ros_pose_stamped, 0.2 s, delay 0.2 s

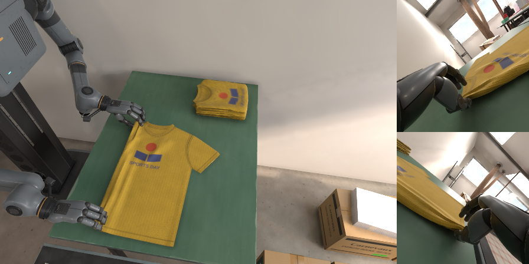R 448 -387 34, 50 0 -86, 86 0 50, 33, tips 17 22 123, 26 71 124, 6 71 124, -15 72 121. L 456 27 36, 50 0 -86, -86 -2 -50, 33, tips 17 -22 123, 26 -71 125, 6 -71 124, -15 -71 121. Base. Camera 799 -641 858, -7 62 -78, 99 14 2
right_pose: {position: {x: 0.4477, y: -0.3867, z: 0.0344}, orientation: {x: 0.682, y: 0.683, z: 0.182, w: 0.186}}
right_gripper: {position: 0.0328}
right_thumb: {thumb_x: 0.0169, thumb_y: 0.0220, thumb_z: 0.1234}
right_index: {index_x: 0.0258, index_y: 0.0713, index_z: 0.1242}
right_middle: {middle_x: 0.0056, middle_y: 0.0713, middle_z: 0.1242}
right_ring: {ring_x: -0.0148, ring_y: 0.0718, ring_z: 0.1206}
left_pose: {position: {x: 0.4561, y: 0.0269, z: 0.0363}, orientation: {x: -0.689, y: 0.676, z: -0.186, w: 0.183}}
left_gripper: {position: 0.0333}
left_thumb: {thumb_x: 0.0168, thumb_y: -0.0217, thumb_z: 0.1234}
left_index: {index_x: 0.0257, index_y: -0.0714, index_z: 0.1249}
left_middle: {middle_x: 0.0056, middle_y: -0.0714, middle_z: 0.1242}
left_ring: {ring_x: -0.0148, ring_y: -0.0712, ring_z: 0.1206}
base: {forward: 0.0000, left: 0.0000, turn_left: 0.000}

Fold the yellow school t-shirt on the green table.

right_pose: {position: {x: 0.4304, y: -0.3860, z: 0.0394}, orientation: {x: 0.687, y: 0.688, z: 0.163, w: 0.167}}
right_thumb: {thumb_x: 0.0167, thumb_y: 0.0216, thumb_z: 0.1234}
right_index: {index_x: 0.0257, index_y: 0.0714, index_z: 0.1241}
right_middle: {middle_x: 0.0056, middle_y: 0.0711, middle_z: 0.1242}
right_ring: {ring_x: -0.0152, ring_y: 0.0719, ring_z: 0.1206}
left_pose: {position: {x: 0.4392, y: 0.0266, z: 0.0406}, orientation: {x: -0.695, y: 0.681, z: -0.167, w: 0.163}}
left_gripper: {position: 0.0327}
left_thumb: {thumb_x: 0.0168, thumb_y: -0.0216, thumb_z: 0.1235}
left_index: {index_x: 0.0259, index_y: -0.0716, index_z: 0.1249}
left_middle: {middle_x: 0.0056, middle_y: -0.0713, middle_z: 0.1243}
left_ring: {ring_x: -0.0152, ring_y: -0.0712, ring_z: 0.1205}
